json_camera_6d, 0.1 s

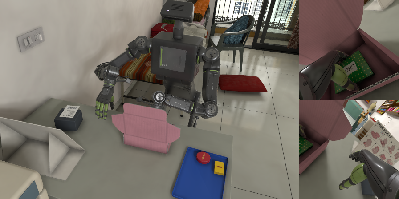R -227 71 1358, -3 87 49, -28 46 -84, 94, tips 15 -8 124, 21 101 126, 4 101 126, -13 102 122, -27 99 105. L -6 202 1345, -4 86 50, 28 -47 84, 96, tips 15 13 122, 21 -105 125, 3 -104 125, -13 -105 122, -27 -95 107. Base. Camera 1703, 3 -84 -55
{"right": {"position": [-0.227, 0.071, 1.358], "rotation": [0.959, 0.167, -0.230, -0.282, 0.461, -0.841], "gripper": 0.094, "thumb": [0.015, -0.008, 0.124], "index": [0.021, 0.101, 0.126], "middle": [0.004, 0.101, 0.126], "ring": [-0.013, 0.102, 0.122], "little": [-0.027, 0.099, 0.105]}, "left": {"position": [-0.006, 0.202, 1.345], "rotation": [-0.958, -0.175, 0.228, 0.285, -0.470, 0.835], "gripper": 0.096, "thumb": [0.015, 0.013, 0.122], "index": [0.021, -0.105, 0.125], "middle": [0.003, -0.104, 0.125], "ring": [-0.013, -0.105, 0.122], "little": [-0.027, -0.095, 0.107]}, "base": [0.000, 0.000, 0.000]}

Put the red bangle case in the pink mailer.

{"right": {"position": [-0.227, 0.071, 1.358], "rotation": [0.959, 0.169, -0.229, -0.282, 0.460, -0.842], "gripper": 0.094, "thumb": [0.015, -0.008, 0.124], "index": [0.021, 0.101, 0.126], "middle": [0.004, 0.101, 0.126], "ring": [-0.013, 0.102, 0.122], "little": [-0.028, 0.100, 0.105]}, "left": {"position": [-0.006, 0.185, 1.335], "rotation": [-0.958, -0.177, 0.227, 0.285, -0.470, 0.836], "gripper": 0.096, "thumb": [0.015, 0.012, 0.123], "index": [0.021, -0.104, 0.125], "middle": [0.003, -0.104, 0.125], "ring": [-0.013, -0.104, 0.122], "little": [-0.028, -0.097, 0.106]}, "base": [0.000, 0.000, 0.000]}
